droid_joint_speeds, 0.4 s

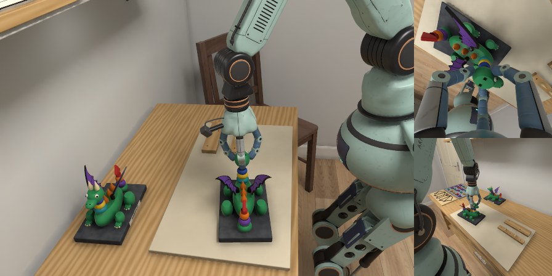R joints -29 23 118 -2 35 113, 344 215 151, -5 2 -100, 15 -99 -3, 35, tips 0 -25 146, 22 13 146, -23 13 146. Torso joints 281. Base. Camera 243 934 684, 22 -81 -54, -98 -20 -8

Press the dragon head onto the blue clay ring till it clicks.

[0.00, 0.04, 0.00, 0.00, -0.04, 0.00, 0.85, 0.000, 0.000, 0.000, 0.000, 0.000, 0.000, 0.000, 0.000, 0.000, 0.000, 0.000, 0.000, 0.000]
